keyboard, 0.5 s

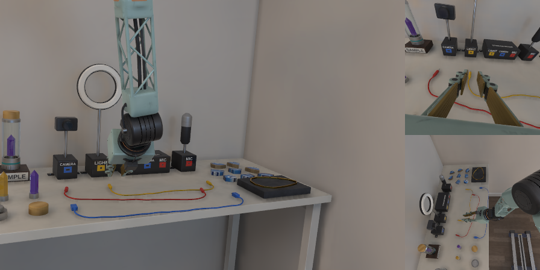R -249 362 1313, -32 56 76, 92 0 38, 32. Base. Camera 447, 1 17 99, 100 -8 0

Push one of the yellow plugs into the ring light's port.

> a23 f48 w38
